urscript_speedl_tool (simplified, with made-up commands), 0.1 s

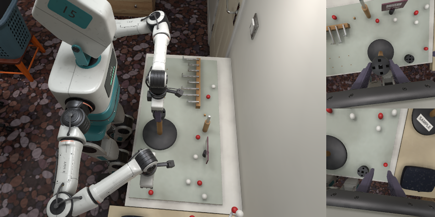R -61 1077 267, 0 100 0, -8 0 -100, 45. L -22 992 545, 0 100 0, -7 0 -100, 58. Base. Camera 1235, 0 87 50, 100 0 0

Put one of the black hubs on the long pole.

right: speedl(in_tool([0.000, 0.000, 0.000, 0.00, 0.00, 0.00]), a=5)
right: rq_move(166)
left: speedl(in_tool([0.001, 0.000, 0.112, 0.00, 0.00, 0.00]), a=5)
left: rq_move(160)
set_base([0.000, 0.000, 0.00])
